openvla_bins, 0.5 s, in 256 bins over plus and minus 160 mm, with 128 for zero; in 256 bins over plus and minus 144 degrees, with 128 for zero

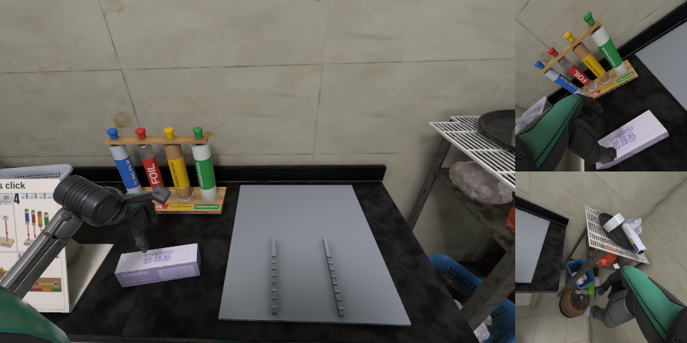R 433 118 209, 3 82 56, 55 -49 68, 11, tips 14 28 124, 15 65 125, 7 44 74, -10 41 66, -22 39 60. L -253 138 580, 4 81 58, 16 57 -81, 70, tips 15 -5 124, 21 -89 125, 4 -90 125, -12 -90 122, -28 -92 108. Base. Head 25 30. Camera 1360, -3 -83 -56

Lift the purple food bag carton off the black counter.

128 128 128 128 128 128 30 128 128 128 128 128 128 128 128 128 128 128 128 128 128 128 133 156 140 128 128 128 187 128 128 128 128 128 128 128 128 128 128 128 128 128 128 128 128 128 128 128 128
